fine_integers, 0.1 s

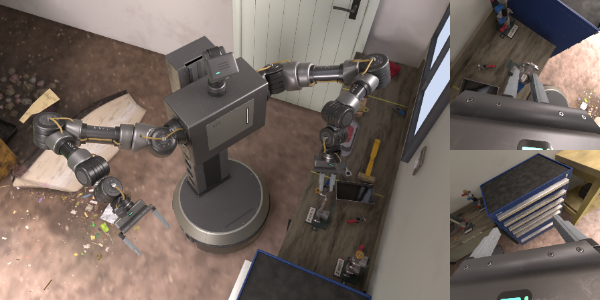R 352 -467 334, 83 20 -53, 20 -98 -6, 110. L 516 154 241, 39 -33 -86, -64 -77 0, 24. Base. Camera 891 -504 1560, -46 29 -84, 57 82 -4
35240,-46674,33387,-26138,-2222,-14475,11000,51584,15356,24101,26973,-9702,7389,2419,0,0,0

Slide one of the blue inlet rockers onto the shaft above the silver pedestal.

35241,-46691,33371,-26137,-2223,-14474,11000,53302,14872,23090,26889,-9852,7371,1828,10,1,-1
